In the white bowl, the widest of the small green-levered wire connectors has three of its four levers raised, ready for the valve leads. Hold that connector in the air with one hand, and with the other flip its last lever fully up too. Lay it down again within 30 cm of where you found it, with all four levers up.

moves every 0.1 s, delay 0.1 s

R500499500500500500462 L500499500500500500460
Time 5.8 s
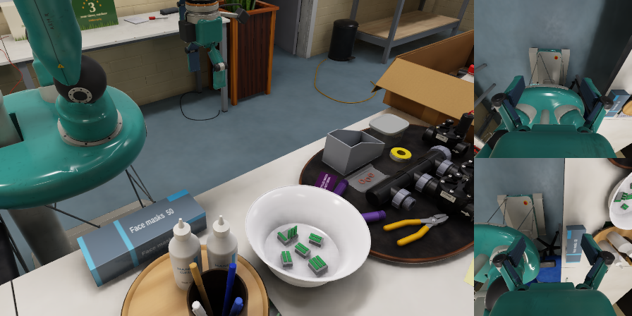C538 R482576418500600500557500418096e417498395 L465572509500600500557500418096e394505519

R502499496500501500500 L500499500500500500460
R506500490500504500500 L500499500500500500460
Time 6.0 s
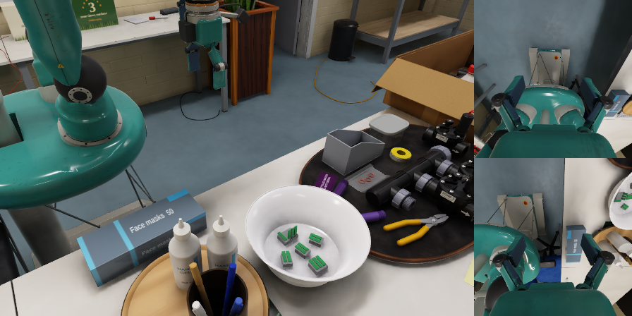C538 R483576417500600500557500418092e417498395 L465572509500600500557500418090e394505519

R512502481500508500500 L500499499500500500460
R518504471500513500500 L500499499500500500460
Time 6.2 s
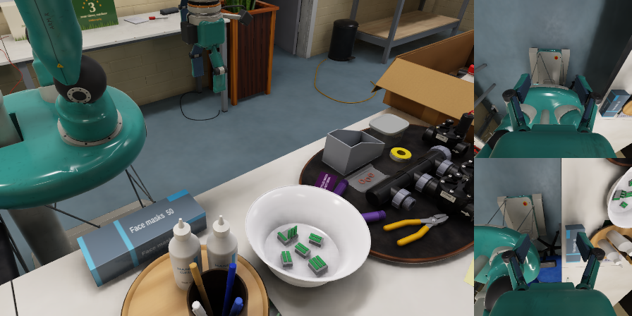C538 R485576414500600500552500415069e418497396 L465572509500600500557500418066e394505519

R521505466500516500500 L500499500500500500460
R520505465499518500500 L499499500500500500462
